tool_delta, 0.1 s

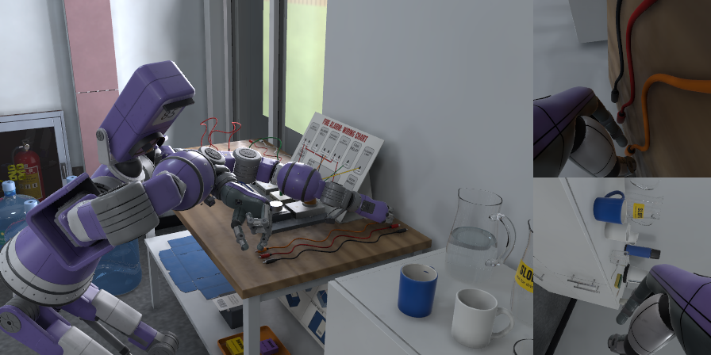R -25 508 938, 2 50 -87, 100 0 2, 6, tips 15 32 124, 16 62 126, 6 43 74, -10 40 66. L 390 736 1538, 55 50 67, -77 0 64, 6, tips 15 -32 124, 15 -63 126, 6 -44 74, -10 -40 66. Base. Camera 1552, 0 36 93, 100 -1 0

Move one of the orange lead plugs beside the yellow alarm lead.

R500500500500500500499t500500500i500500500m500500500r500500500 L505502503500500500501t499500500i500499500m500500499r500500500
